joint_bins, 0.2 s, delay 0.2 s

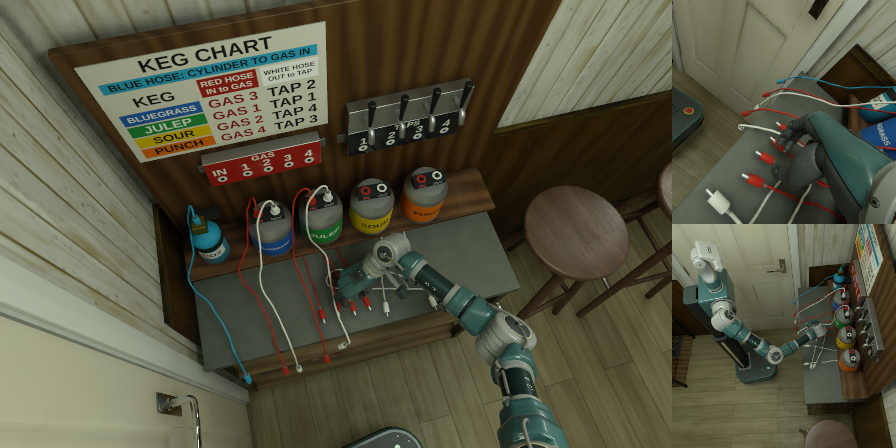R joints 41 29 -47 68 -97 74 109, 537 -102 835, -7 -1 -100, 0 100 -1, 26, tips 15 27 124, 24 67 125, 6 67 125, -10 40 66, -21 39 59. Torso joints 795. Base. Camera 237 80 2057, 39 -16 -91, -39 -92 0

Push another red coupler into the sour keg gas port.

128 128 128 128 128 128 128 68 128 128 128 128 128 128 128 128 128 128 128 128 128 128 128 128 128 128 128
